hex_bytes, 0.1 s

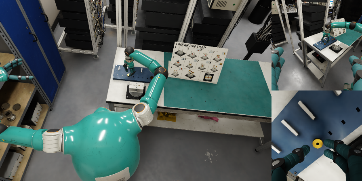R 7 1206 987, 0 100 0, 71 0 -70, 27, tips 0 -22 145, 12 22 146, -12 22 146. L -562 822 667, 71 34 61, 66 -2 -75, 126, tips 0 75 145, 12 -74 147, -12 -74 147. Base. Camera 1272, 4 83 56, 100 -5 0

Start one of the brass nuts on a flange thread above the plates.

8017FB8087FA7FA7F8C44800800800800800800800800800800800800800800800000800800800800800800800800800800800800
